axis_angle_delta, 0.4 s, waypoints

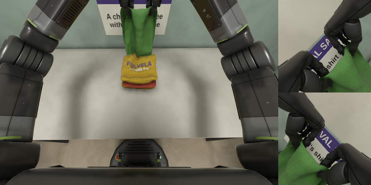R 688 -50 292, 39 13 -91, 82 39 41, 2, tips 18 36 125, 23 54 127, 7 53 127, -13 47 121, -28 49 109. L 688 43 291, 40 -13 -91, -82 39 -41, 3, tips 17 -33 125, 22 -52 126, 5 -51 125, -12 -46 120, -27 -49 109. Base. Head 0 50. Camera 145 0 459, 52 0 -86, 0 -100 0

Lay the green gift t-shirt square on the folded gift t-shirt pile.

right position: -11.6 0.1 -10.6; rotation: 0.53 0.69 -0.49 4.5; gripper: 0.0; thumb: 0.2 3.7 -1.8; index: -0.4 -2.2 -1.0; middle: -0.3 -1.3 -0.7; ring: 0.0 0.0 0.0; little: 0.0 0.1 0.0
left position: -11.6 0.1 -10.7; rotation: -0.53 0.74 0.41 4.6; gripper: 0.0; thumb: 0.2 -3.6 -1.7; index: -0.4 2.3 -1.1; middle: 0.0 1.0 -0.5; ring: 0.0 0.2 0.0
base: 0.0 0.0 0.0
head: 0.2 0.0
